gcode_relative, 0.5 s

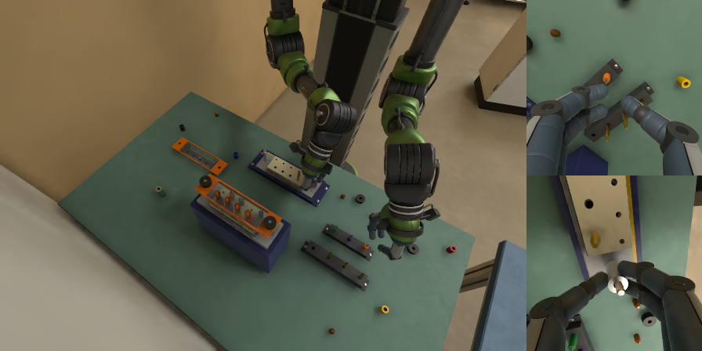R 404 136 63, -14 4 -99, -99 8 14, 10, tips 0 -14 145, 12 12 146, -12 13 146. L 501 357 126, 0 0 -100, 73 68 0, 13, tips 0 16 146, 12 -15 147, -12 -14 146. Base. Camera 825 255 763, -43 -31 -85, -56 83 -2

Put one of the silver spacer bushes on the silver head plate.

T1 G91 G1 X-0.6 Y-0.1 Z-3.4 A0.0 B0.0 C0.0 S0.0
T2 G91 G1 X0.0 Y0.0 Z0.0 A0.0 B0.0 C0.0 S13.4
